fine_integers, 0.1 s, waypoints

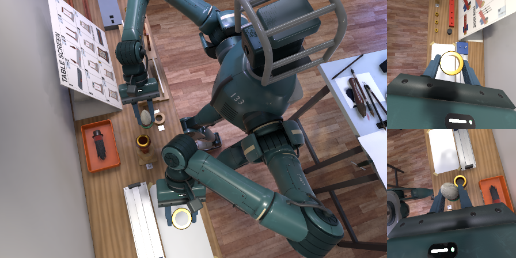R 398 19 243, -1 62 -79, 100 -1 -1, 31. L 378 338 306, 11 60 -79, 99 -17 1, 51. Base. Camera 423 352 986, -20 -32 -92, -95 30 10
39780,1902,24311,-18448,-18264,-6219,3082,37794,33836,30573,-20173,-16983,-6942,5095,0,0,0

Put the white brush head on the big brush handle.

41453,4449,24363,-18511,-18257,-6293,0,37817,33824,30577,-20174,-16982,-6938,4108,-69,-3,1
